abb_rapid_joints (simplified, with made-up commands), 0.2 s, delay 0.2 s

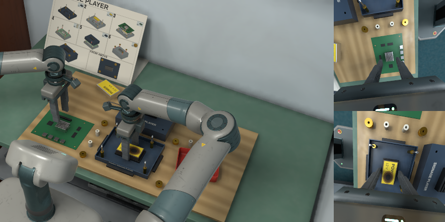R joints 108 15 -107 101 -75 75 -9, 559 3 839, 0 0 -100, 100 2 0, 64. L joints 103 52 -92 111 -80 95 -29, 554 283 893, 0 0 -100, -100 -2 0, 50. Torso joints 542. Base. Camera -455 -482 2214, 65 23 -72, 40 -91 7
T_ROB_R: MoveAbsJ [107.7,14.6,-106.7,100.6,-75.1,75.5,-9.3], v10, fine, tool0;
T_ROB_R: g_MoveTo 63.8;
T_ROB_L: MoveAbsJ [103.1,51.7,-92.1,111.5,-79.7,94.7,-29.0], v10, fine, tool0;
T_ROB_L: g_MoveTo 49.6;
Set_torso [541.6];
Set_base [0.0,0.0,0.0];

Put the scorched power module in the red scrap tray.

T_ROB_R: MoveAbsJ [108.0,14.7,-106.5,100.6,-74.7,75.8,-9.4], v10, fine, tool0;
T_ROB_R: g_MoveTo 38.8;
Set_base [-0.1,-0.1,0.0];
